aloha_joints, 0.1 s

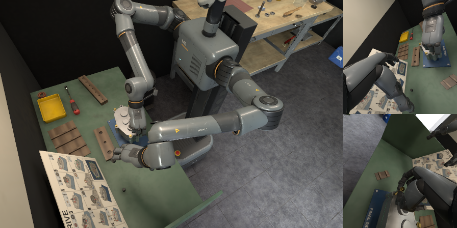R joints 108 34 -102 108 83 -34 33, 484 151 963, 2 -11 -99, 35 93 -9, 0, tips 17 36 107, 24 52 109, 6 45 67, -13 41 60. L joints 107 91 -104 97 135 -55 -42, 586 319 1069, -1 0 -100, -57 82 0, 96, tips 17 22 117, 30 -115 118, 6 -116 119, -19 -116 116. Torso joints 640. Base. Camera 689 599 1807, -37 -44 -82, -85 52 10
[1.862, 1.580, -1.822, 1.688, 2.353, -0.958, -0.733, 1.00, 0.017, 0.022, 0.117, 0.030, -0.115, 0.118, 0.006, -0.116, 0.119, -0.019, -0.116, 0.116, 1.885, 0.587, -1.784, 1.886, 1.444, -0.585, 0.581, 0.00, 0.017, 0.036, 0.107, 0.024, 0.052, 0.109, 0.006, 0.045, 0.067, -0.013, 0.041, 0.060, 0.640, 0.000, 0.000, 0.000]

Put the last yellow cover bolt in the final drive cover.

[1.863, 1.581, -1.822, 1.689, 2.353, -0.960, -0.732, 1.00, 0.017, 0.022, 0.117, 0.031, -0.116, 0.118, 0.006, -0.115, 0.120, -0.019, -0.115, 0.116, 1.897, 0.581, -1.795, 1.880, 1.476, -0.575, 0.567, 0.00, 0.019, 0.039, 0.105, 0.024, 0.050, 0.107, 0.006, 0.045, 0.067, -0.013, 0.041, 0.060, 0.639, 0.000, 0.000, 0.000]
